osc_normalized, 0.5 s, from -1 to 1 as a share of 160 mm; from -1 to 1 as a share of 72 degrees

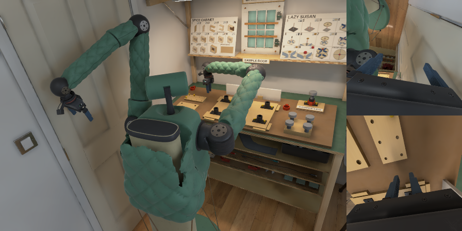R 874 91 110, -1 -1 -100, 99 -12 -1, 27. L -120 426 426, 32 12 -94, 6 99 15, 110. Base. Camera -825 -530 991, 74 44 -51, 43 -89 -14

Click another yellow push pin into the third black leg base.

[0.098, 0.703, -0.059, 0.000, 0.000, 0.000, 0.51, 0.001, 0.003, -0.001, 0.000, 0.000, 0.000, -1.00, 0.000, 0.000, 0.000]
